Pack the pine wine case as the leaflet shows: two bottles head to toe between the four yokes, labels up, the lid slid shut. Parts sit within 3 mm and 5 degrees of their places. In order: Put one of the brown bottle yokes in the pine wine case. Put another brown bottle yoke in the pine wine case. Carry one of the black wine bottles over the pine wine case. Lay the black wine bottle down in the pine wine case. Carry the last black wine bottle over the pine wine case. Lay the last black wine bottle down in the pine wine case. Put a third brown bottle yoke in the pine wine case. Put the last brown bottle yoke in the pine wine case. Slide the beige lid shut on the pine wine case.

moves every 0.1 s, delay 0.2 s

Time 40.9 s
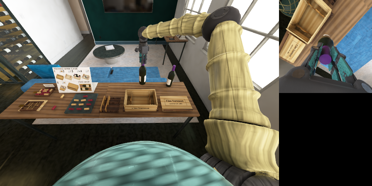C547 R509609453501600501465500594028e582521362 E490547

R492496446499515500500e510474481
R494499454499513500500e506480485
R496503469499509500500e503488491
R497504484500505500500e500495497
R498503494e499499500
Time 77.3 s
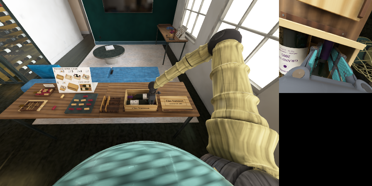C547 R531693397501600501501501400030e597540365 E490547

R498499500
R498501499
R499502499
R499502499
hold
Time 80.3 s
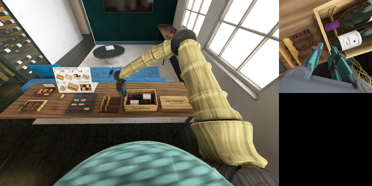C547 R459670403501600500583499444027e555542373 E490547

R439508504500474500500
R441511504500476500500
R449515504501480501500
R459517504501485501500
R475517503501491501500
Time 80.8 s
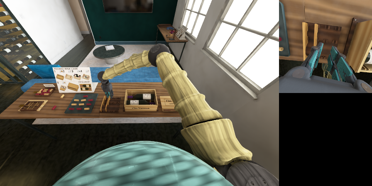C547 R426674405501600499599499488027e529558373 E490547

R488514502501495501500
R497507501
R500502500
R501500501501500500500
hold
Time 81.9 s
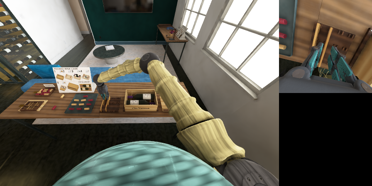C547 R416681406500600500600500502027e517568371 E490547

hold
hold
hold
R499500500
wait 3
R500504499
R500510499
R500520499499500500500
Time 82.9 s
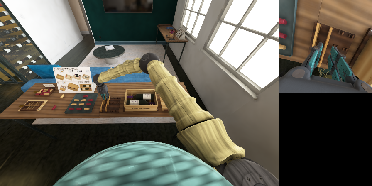C547 R416681406500600501600500502027e517568371 E490547

R500526500
R500528500
R500526500
R500519499
R500512499
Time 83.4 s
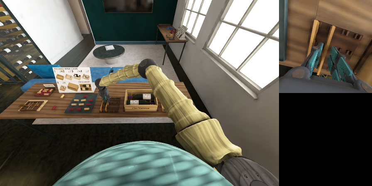C547 R416694406500600499600500502027e515576370 E490547

R500505500
hold
hold
R500499500500500500473
hold
R500500500
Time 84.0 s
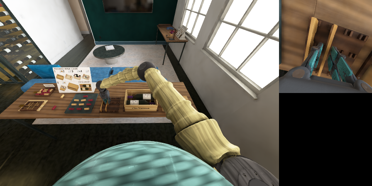C547 R416699406500600500600500502027e514581370 E490547

hold
hold
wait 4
R500494500
R500485500
R501470500
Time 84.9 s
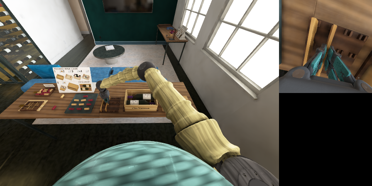C547 R416698406500600499600500502008e514581370 E490547

R504458500
R518453502
R534455503
R548464505
R557474505
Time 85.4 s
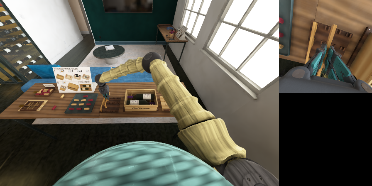C547 R421679406500600500600500502008e521568372 E490547

R561481506
R561485506
R562489505
R562492505
R558496505
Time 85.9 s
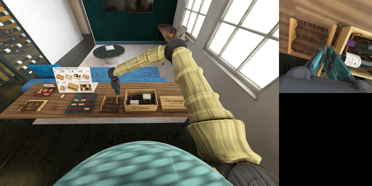C547 R452667409500600500600500502008e550552375 E490547

R549501504
R533505503500501499500
R518507502
R507505501
hold
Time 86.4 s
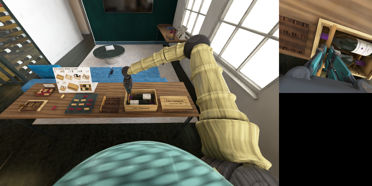C547 R477666411500600500600500501008e573547373 E490547

hold
hold
hold
R499500500
hold
hold
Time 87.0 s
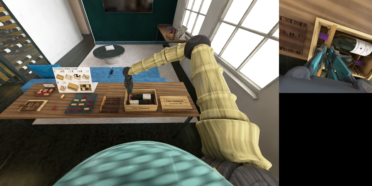C547 R478667411500600500600500501008e574548373 E490547

hold
R500505499
R500510499499499501500
R500512500
R501512500
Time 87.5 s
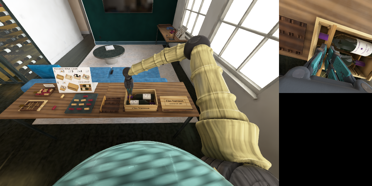C547 R478669411500600500600500501008e574548373 E490547

R500513499
R499512499
R499514500
R500517500
R500520499
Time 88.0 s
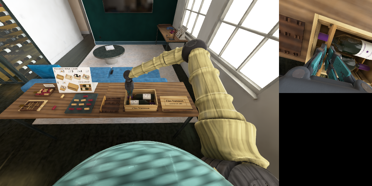C547 R478676412500600499600500501008e573553374 E490547

R500519499
R500515499
R499511499
hold
hold
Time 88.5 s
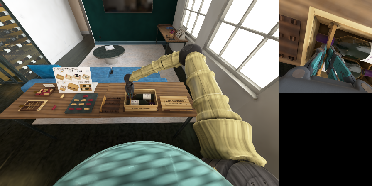C547 R478685412499600499600501502008e571559375 E490547

hold
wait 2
R499500499500499500519
hold
hold
R500499500
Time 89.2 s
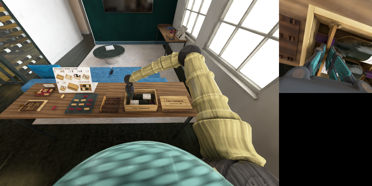C547 R478686411500600499600500502022e570559375 E490547

hold
R501499500
hold
hold
hold
R500494500
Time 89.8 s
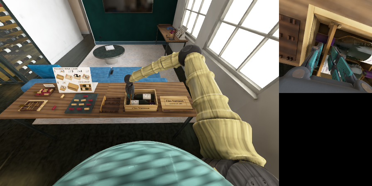C547 R479686411500600499600500502027e571559375 E490547

R499487499
R496475499
R490467499
R473470499
R454481496
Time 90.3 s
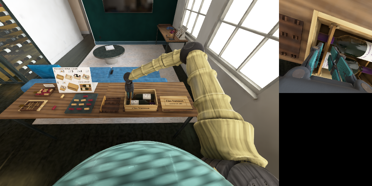C547 R477678411499600499600501502027e572556375 E490547

R444491496
R442497496
R442501495
R442504495
R442505495
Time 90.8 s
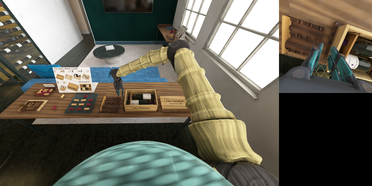C547 R451671409500600499600500502027e554553375 E490547

R441506495
R441507495
R444509495
R451511495
R461513496
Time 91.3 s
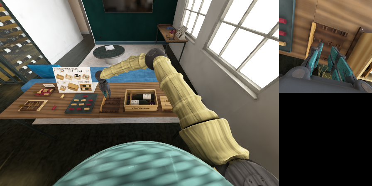C547 R419674406500600498600500502027e525563373 E490547

R475512499
R487510499
R496505500
R499502500501500500500
hold
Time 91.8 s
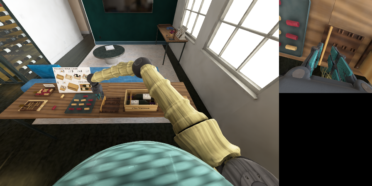C547 R403680405500600499600500502027e507573367 E490547

hold
hold
hold
R501500501
hold
hold
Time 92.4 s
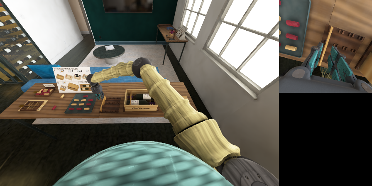C547 R403680405500600499600500502027e506573367 E490547

hold
R501504500
R501511500
R501520501500501500500
R500527501
R500530500
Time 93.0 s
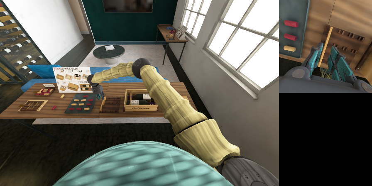C547 R404683405500600499600500502027e506575367 E490547

R500527500501500501500
R500520499
R501512500
R501505500
hold
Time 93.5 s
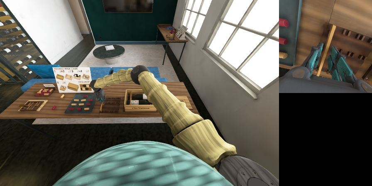C547 R403697405499600500600501501027e504585366 E490547

R500500500500500500473
hold
hold
hold
hold
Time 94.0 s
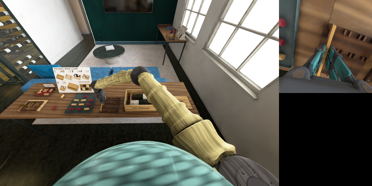C547 R404698406499600500600501501007e504586366 E490547

hold
hold
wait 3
R500493500
R500484500
R501471500
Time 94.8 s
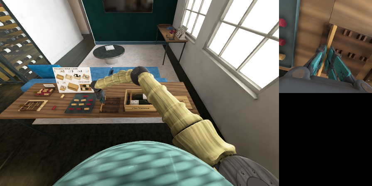C547 R404698406499600500600501501008e504586366 E490547

R505460500500497500500
R517453500500487500500
R531454499499477499500
R545462500499468499500
R554472499499462499500
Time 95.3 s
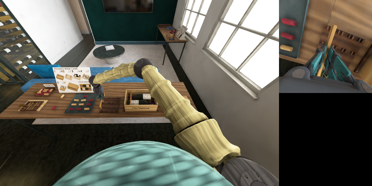C547 R407682406499600501599501510008e511573369 E490547

R558480499499458499500
R560484499499456499500
R561487500499455499500
R562490499499455499500
R562492499499455499500
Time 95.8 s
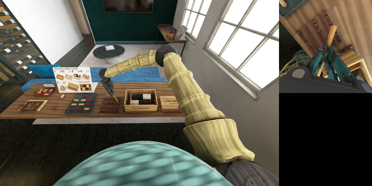C547 R436666405499600501568500573008e542559375 E490547

R562494500499455499500
R563496500499455499500
R563496499499455499500
R563497499500455499500
R562498499500455499500
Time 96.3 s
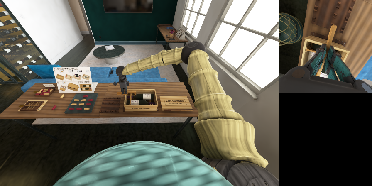C547 R470662405499600500489500599008e576555374 E490547

R562499499499455499500
R562500499499455498500
R562502499500455499500
R561505499500457499500
R554510499500466499500
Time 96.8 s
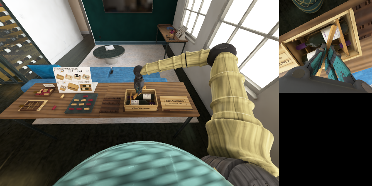C547 R504661405500600500418500557008e607555365 E490547

R543513500500476499500
R527514500500484499500
R513512500500490499500
R505507500
Re503505499
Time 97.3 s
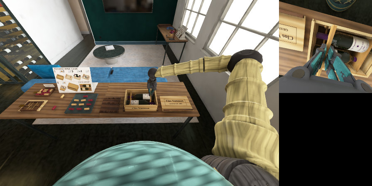C547 R529666405500600500400500503008e627558354 E490547

hold
hold
R498500499
hold
hold
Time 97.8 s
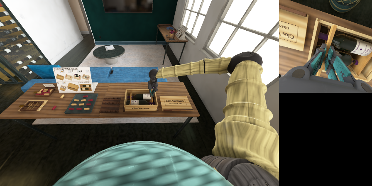C547 R531668405500600500400500499008e628560354 E490547

R500499500
hold
hold
hold
hold
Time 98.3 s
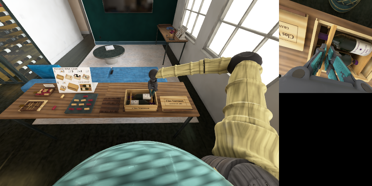C547 R531668405500600500400500499008e628560354 E490547

R499500499
hold
R499499499
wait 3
R500505501
R501510501499499501500
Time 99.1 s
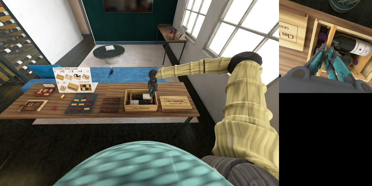C547 R531668405500600500400500499008e628560354 E490547

R501512501
R500512500500500501500
R500512500
R500512500
R499514500
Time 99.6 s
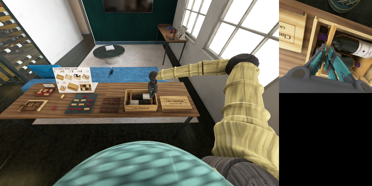C547 R531674405499600499400499498008e627562355 E490547

R499517500
R500518499
R500518499
R500515499
R500510500
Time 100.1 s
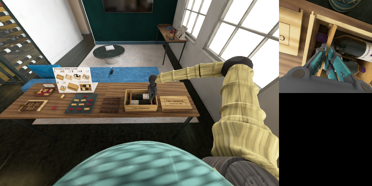C547 R531683405499600499400499498008e626566357 E490547

R499505500
hold
R499501500501500500500
hold
hold
R500501500501500500519
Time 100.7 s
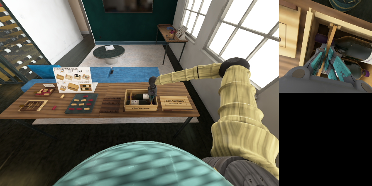C547 R531687405499600499400499498008e624569358 E490547

hold
hold
hold
hold
hold
R499492500
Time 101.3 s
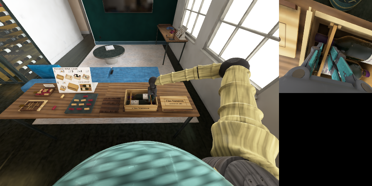C547 R531687405499600500400499498027e624569357 E490547

R500483500
R505471498500503500500
R513463495500508500507e522486484
R533471488500519500500e536489473
R552485481499531500500e545494464
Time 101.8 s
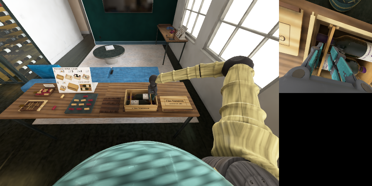C547 R532680405499600500400499500027e627565355 E490547

R561496478499539500500e549501458
R561502478499542500500e548506455
R560506478499542500500e545509453
R560508478499542499500e540512453
R560509477499542499500e538513450
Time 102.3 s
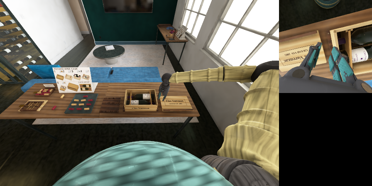C547 R558672396499600500417499556034e650563335 E490547

R560511478500541499500
R553513480500536499500
R544514484499529500500
R529513490499519500500
R515511494500510499500
